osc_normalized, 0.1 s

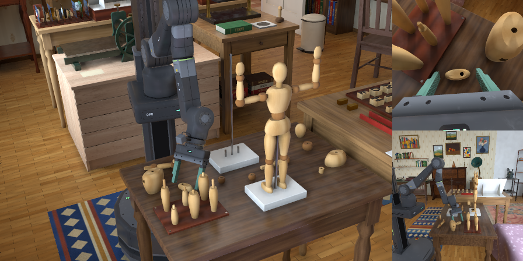R 611 -20 762, 36 -35 -87, -70 -72 0, 80. Base. Camera 1894 -256 1638, -87 19 -46, 24 97 -5

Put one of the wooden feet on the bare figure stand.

[0.001, -0.003, -0.007, 0.000, 0.000, 0.000, -0.45, 0.000, 0.000, 0.000]
